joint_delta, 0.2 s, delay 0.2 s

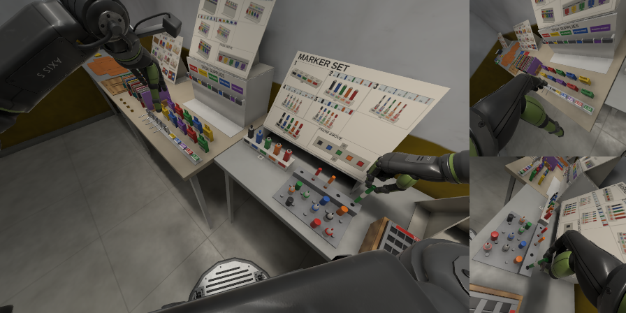R joints 79 131 -81 130 116 -53 -33, 232 -441 145, 1 0 -100, 91 42 1, 0, tips 15 35 124, 16 55 126, 6 43 69, -9 40 61, -21 39 55. L joints 100 28 -70 90 -114 96 -123, 554 98 301, 0 0 -100, -100 0 0, 96, tips 15 12 123, 21 -106 124, 4 -106 125, -13 -107 122, -28 -104 102. Torso joints 379. Base. Camera 97 -19 525, 64 -14 -75, -21 -98 0

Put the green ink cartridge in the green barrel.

R397373733509429465800500t502513496i502487495m500500496r500500496l500501497 L500500500499500500500500 B500500500
